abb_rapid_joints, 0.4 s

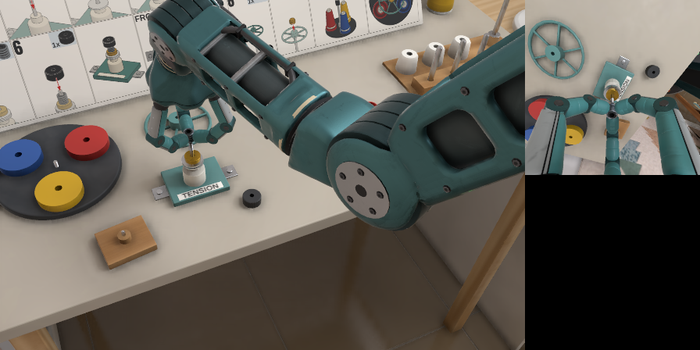R joints -22 24 74 -19 -62 -150, 553 159 94, 0 0 -100, -100 8 0, 10, tips 0 -14 135, 11 6 136, -12 7 136. Torso joints 836. Camera -4 287 648, 61 -27 -74, -38 -92 1
MoveAbsJ [-22.2,23.9,74.2,-19.0,-62.5,-149.8], vmax, fine, tool0;
g_MoveTo 10.2;
Set_thumb [0.0,-13.7,135.5];
Set_index [11.1,6.4,135.8];
Set_middle [-11.9,6.8,135.6];
Set_torso [835.7];

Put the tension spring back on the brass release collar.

MoveAbsJ [-21.9,23.9,73.4,-19.1,-61.5,-149.6], vmax, fine, tool0;
g_MoveTo 0.0;
Set_thumb [0.0,-10.3,133.3];
Set_index [5.6,2.7,131.8];
Set_middle [-5.3,3.1,131.2];
